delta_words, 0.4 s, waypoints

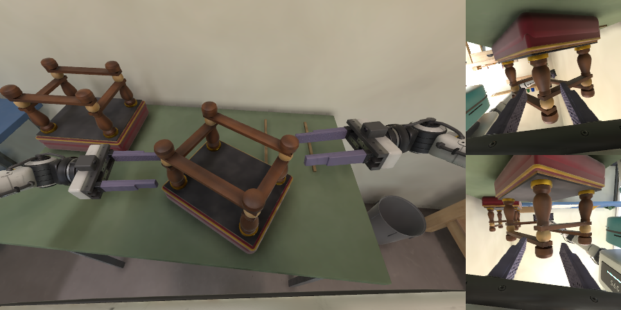R 165 337 282, -99 10 -5, 3 -18 -98, 66. L -192 394 263, 100 3 5, -4 -5 100, 66. Base. Camera 539, 0 79 62, 100 0 0

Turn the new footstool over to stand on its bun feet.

R right 5 down 85 tipaway 9 tipleft 6 L right 5 down 30 tipaway 0 B500500500
